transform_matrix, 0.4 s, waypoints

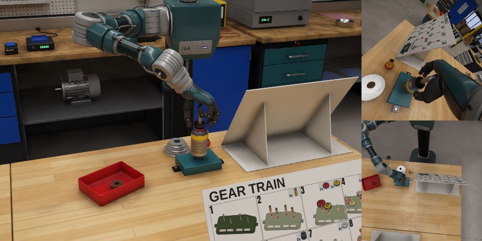R 540 -79 1018, 1 0 -100, 1 100 0, 49, tips 15 15 125, 24 79 126, 6 79 125, -10 41 66, -21 39 60. Base. Camera 1736 -421 1583, -89 21 -41, 22 97 1
matrix: -1.000 0.007 0.009 0.540 0.007 1.000 -0.002 -0.079 -0.009 -0.002 -1.000 1.018; gripper: 0.049; thumb: 0.015 0.015 0.125; index: 0.024 0.079 0.126; middle: 0.006 0.079 0.125; ring: -0.010 0.041 0.066; little: -0.021 0.039 0.060
base: 0.000 0.000 0.000

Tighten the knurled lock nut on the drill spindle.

matrix: -0.629 -0.778 0.010 0.540 -0.778 0.629 -0.002 -0.078 -0.005 -0.009 -1.000 1.017
